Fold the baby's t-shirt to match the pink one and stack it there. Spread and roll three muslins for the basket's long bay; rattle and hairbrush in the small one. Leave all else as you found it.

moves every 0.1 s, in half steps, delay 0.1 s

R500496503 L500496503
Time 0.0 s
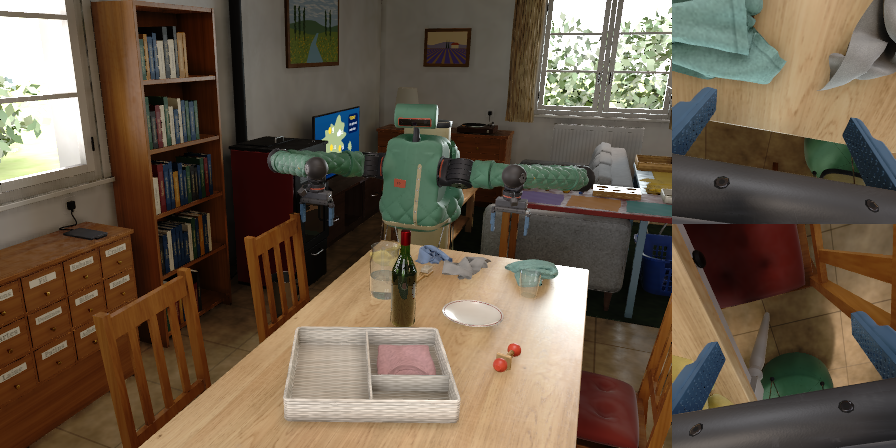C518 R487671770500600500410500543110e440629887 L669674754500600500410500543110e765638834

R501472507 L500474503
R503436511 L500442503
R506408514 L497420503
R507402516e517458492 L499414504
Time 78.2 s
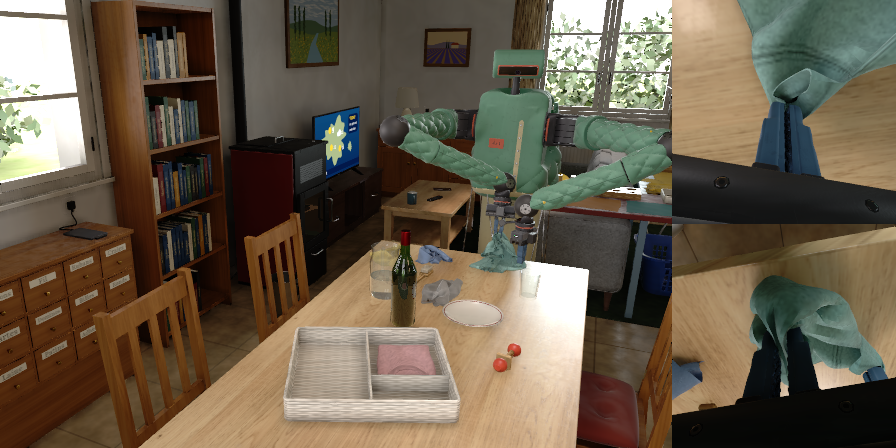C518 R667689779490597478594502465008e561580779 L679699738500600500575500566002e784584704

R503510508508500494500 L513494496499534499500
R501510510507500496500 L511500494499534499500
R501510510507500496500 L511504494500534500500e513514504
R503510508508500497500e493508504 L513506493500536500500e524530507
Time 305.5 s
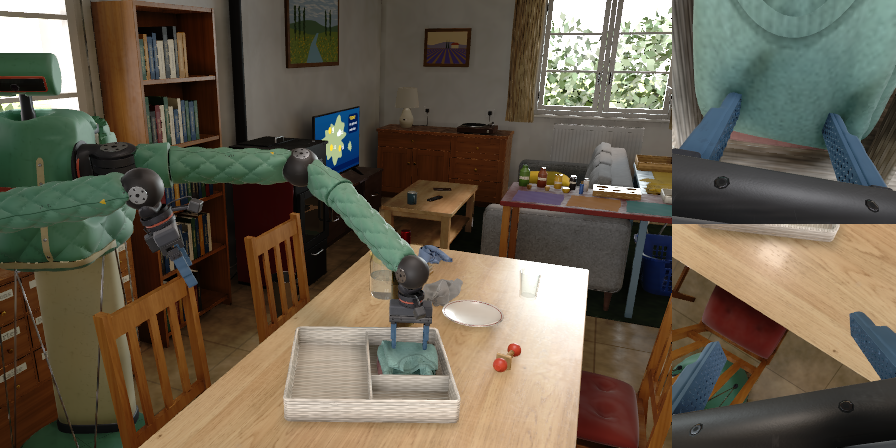C518 R426627534535593513533500406108e280593527 L555700584500600500400500509071e476592671

L496498510
L496498510500498500500
L494496511
L494496511500498500500
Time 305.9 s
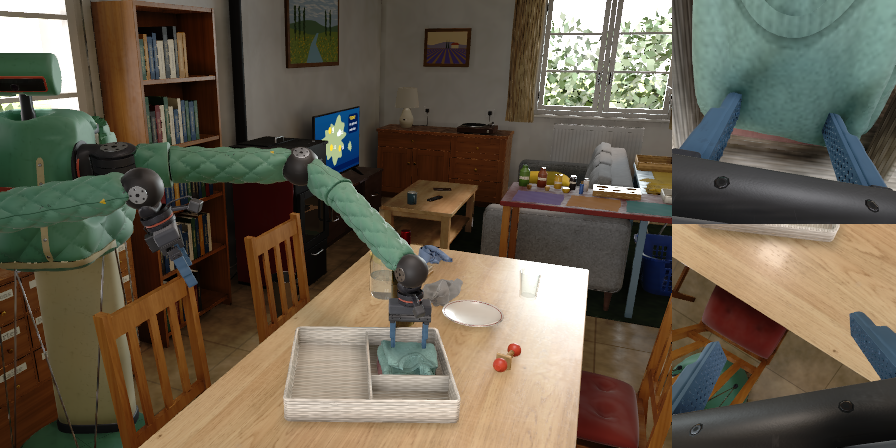C518 R426627534536593513533500406108e279593527 L555700585500600500400500508071e476591672

L496496510
L496498507
hold
hold
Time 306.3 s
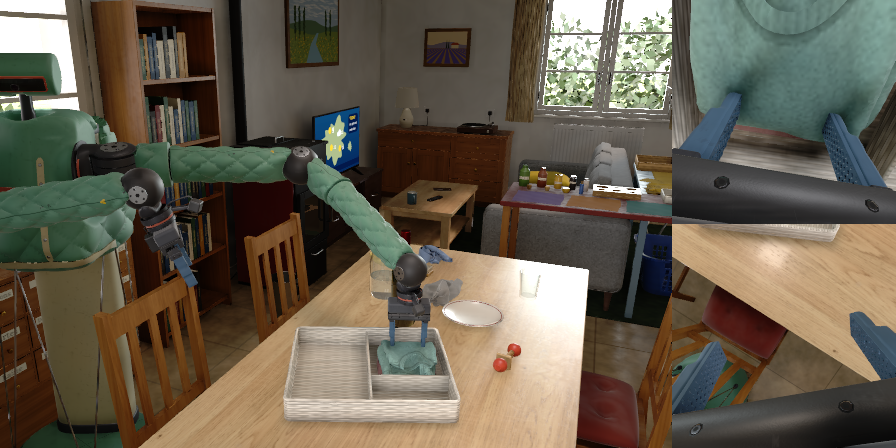C518 R426627534536593513533500406108e280593527 L555700587500600499400500507071e476591674

L496496501
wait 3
L497488503
L497480503e501510479
L496476501e500514480
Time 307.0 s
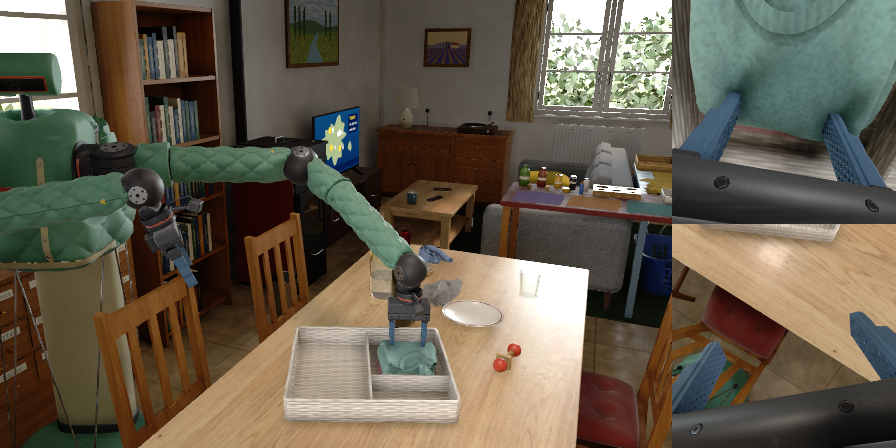C518 R426627534535593513533500406108e280593527 L555700587500600500400500507071e476591674

L496476501
L497474503
L497476503
L496476501
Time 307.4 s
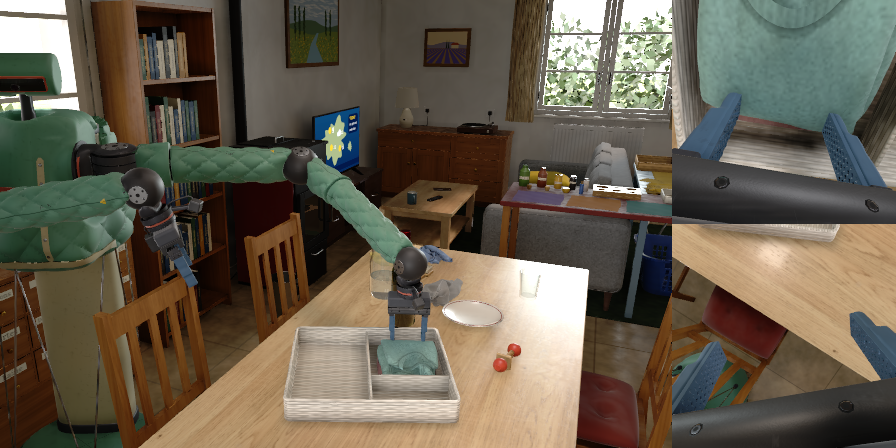C518 R426627534535593513533500406108e279593527 L555695587500600500400500507071e475592677

L496476501500496500500
L493470499500488500500
L490466496500478500500
L487466496500472500500
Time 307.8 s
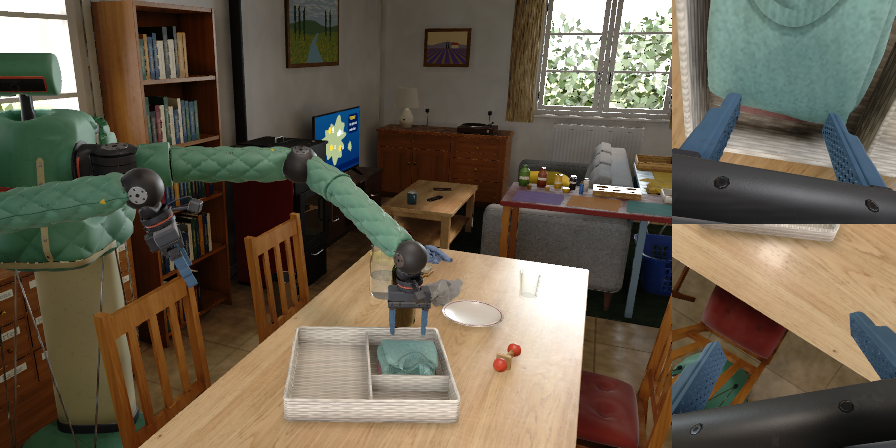C518 R426627534535593513533500406108e279593527 L554691587500600500400500503071e475591679

L487466496500472500500
L489466494500472500500
L489466494500472500505
L486470494501470501500
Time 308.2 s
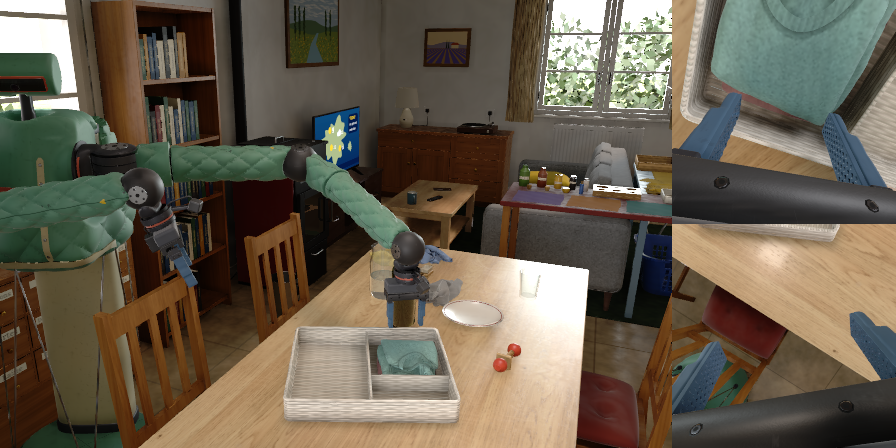C518 R426627534536593513533500406108e279593527 L552684585501600500402501482071e474590681

L484472493501468501510
L483472492500466503500
L483472492500464503505
L482474493503464503500
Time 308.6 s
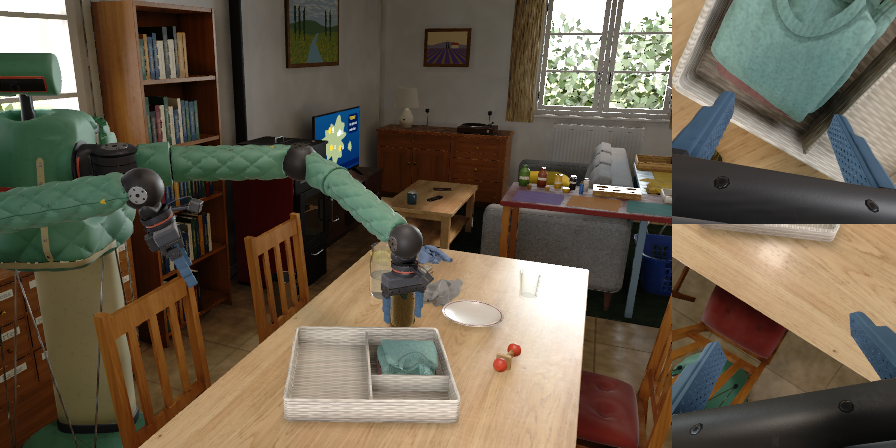C518 R426627534535593513533500406108e280593527 L550679584500600501407500462081e474590682

L483474494503466503505
L484472493501466501500
L484474493501466501504
L483472492501466501500e506508477
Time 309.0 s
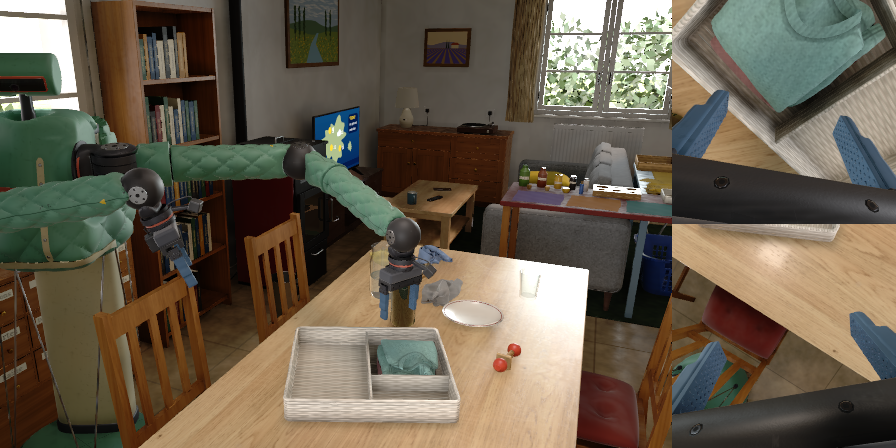C518 R426627534535593513533500406108e280593527 L547674582498600501420499440091e474589682

L483472492501466501505e506508477
L483472492501464501500e506506477
L483472492501464501505e506502475
L482474493503466503500e506504475
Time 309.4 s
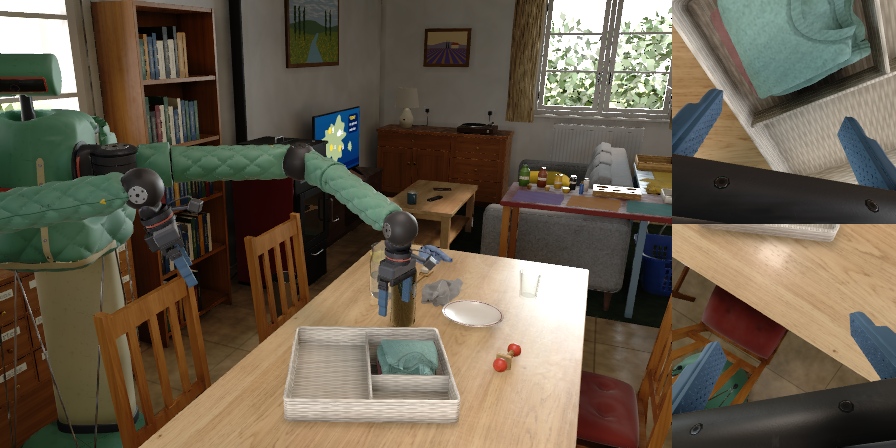C518 R426627534536593513533500406108e280593527 L544668579496600502441499419100e474590683

L482472493501466504505
L483474492500466503500
L484474493501468501500
L490482496500480500500
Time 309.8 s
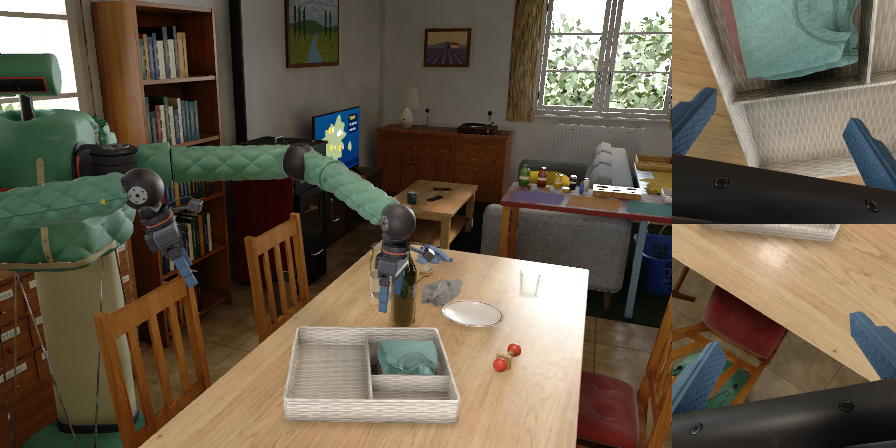C518 R426627534535593513533500406108e280593527 L541663577494600502464499407110e474590683

L494492500500492500500
L497496503
hold
hold
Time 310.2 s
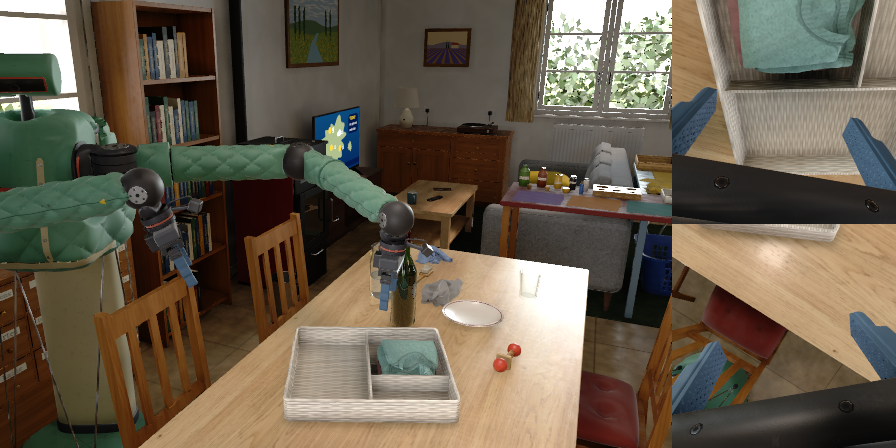C518 R426627534536593513533500406108e280593527 L539662577494600502473500404110e474590683

hold
L499496501
hold
L497496500
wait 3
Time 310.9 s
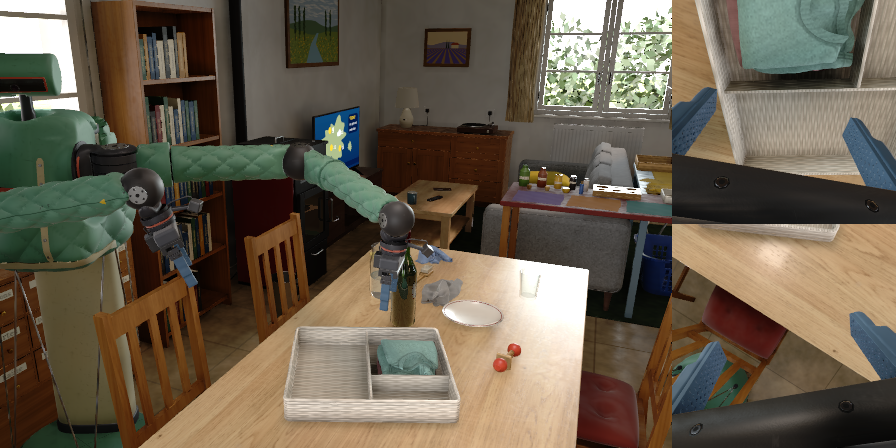C518 R426627534535593513533500406108e280593527 L540662576494600502473500404110e474590682

R492496503 L493494501500502500500
R486496503500502500500 L484494501
R476498501501506501500 L473490499500504500500
R467498501500510503500 L462486496500506500497
R456498501500512503500 L446484494499508499500
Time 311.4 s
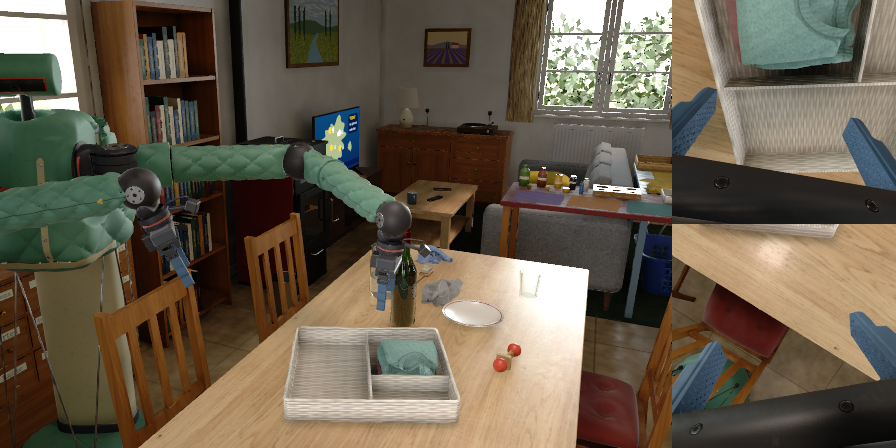C518 R423628534535593512531501405108e277593526 L537661576494600502471500404110e474589684

R445498501503514503497 L434482493499510499495
R434500501503518503500e462504484 L422480490500512500500e500506503
R426500500504520504500e455500483 L411478487499514501497
R417502499503524506497e448500482 L400476484499516501500e500504503
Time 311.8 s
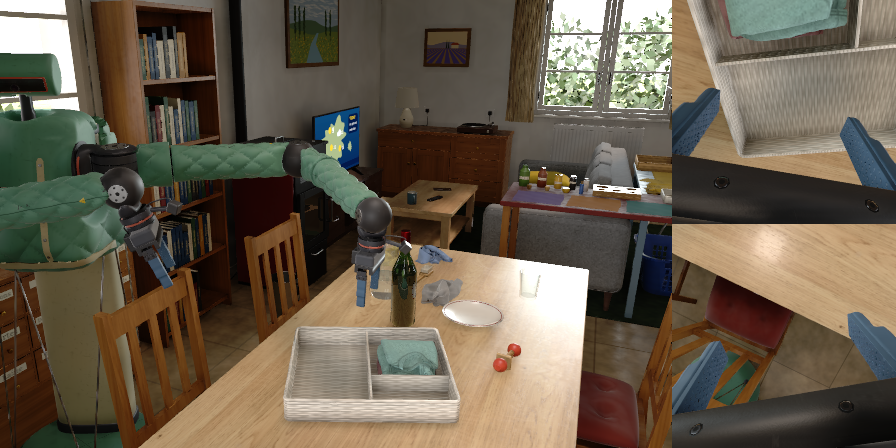C518 R412628534535593509521502402105e267593521 L524658574495600502465500406105e473589688

R411502501503524506495e439504482 L394474484500516500500
R407502503503524506500e438504483 L391474484500518500500
R405498501506526506497e436496484 L388472484499518501495
R405502501504526507500e436502487 L387476486499518501500
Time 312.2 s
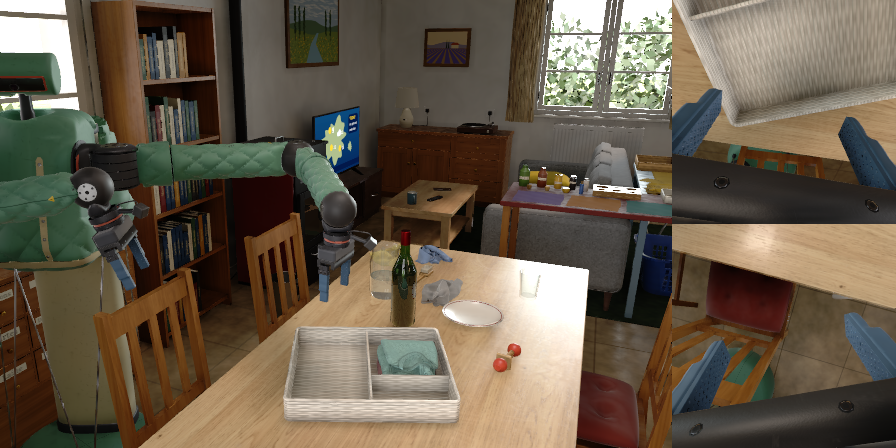C518 R397629534533594506505504400100e251593516 L505654571495600502455500411102e472589692

R409502500504526507497e439506490 L390476486500518500497
R408500501503526506500e435502491 L390474483500518500500e503496477
R408504501506524506500e434500493 L391478484499518501500e506510472
R407500500506524506500 L391478484499518501500
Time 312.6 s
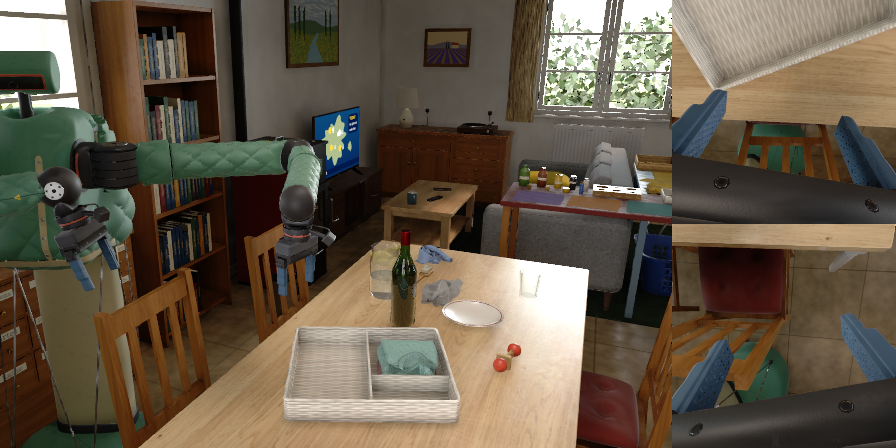C518 R375630534530595502483507402094e234592514 L479649567496600502442500419094e472589693

R408498501503526506495 L391478484499516501495
R408500501503526506500 L391478484500516500500
R408502501504524507500 L391480484500518500497
R405502501504524507500 L388482484500518500500
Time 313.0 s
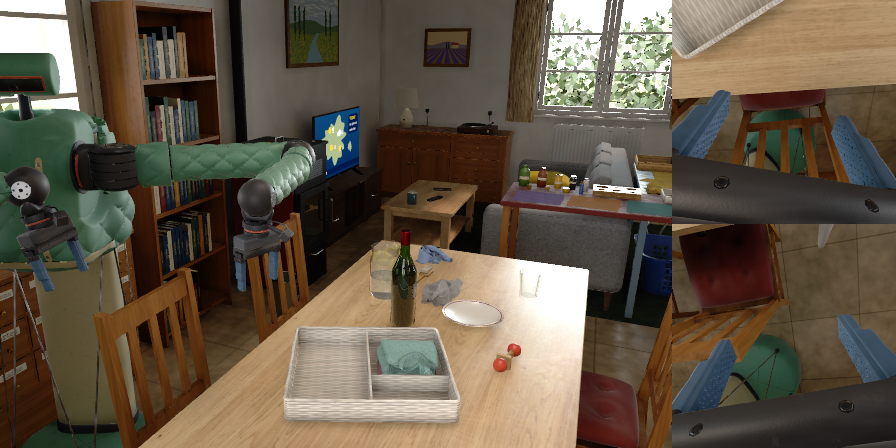C518 R355630534526596499464509407089e217591513 L456645563497600502432499427089e473589688

R408500501503526506495e432496506 L391482484499518501500e514506443
R409500503503526506500e432494508 L393484486499518501500e511508438
R409502503504524507497e431498510 L393484486500516500495e511504429
R407502503504526507500e425500513 L388484484500516500500
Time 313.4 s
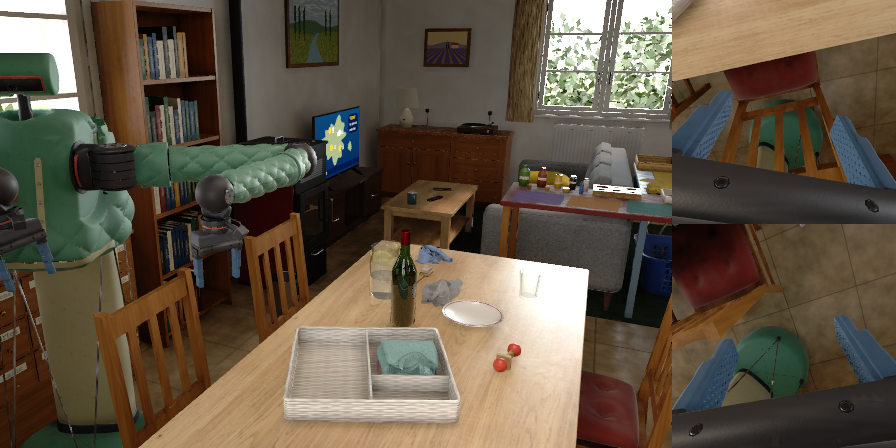C518 R338631534523597497449509415084e199590515 L435642560497600502424499435086e475590678

R408502501504526504497e425500516 L390486483500518500497
R405500501503526506500 L388488484500518500500
R405502501504526507500 L390488486499518501500
R407502503504526507500 L390488486499518501500
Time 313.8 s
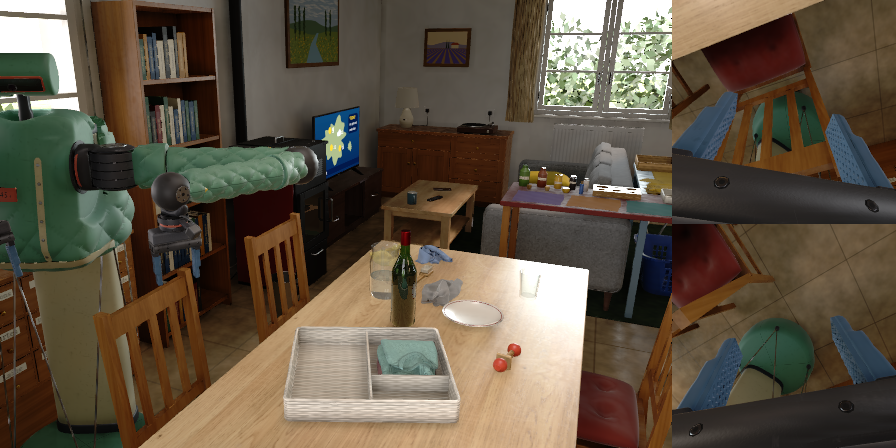C518 R316632534518598496431509428078e182589519 L409639556498600502415500447078e477589662

R407502503506526506495 L390488483500518500495
R407500503503524506500 L391490484499518499500
R407500503503524506500e459502518 L391492484497518500497e485496380
R408500504503526506500e425496538 L390492486499516501500e477494378
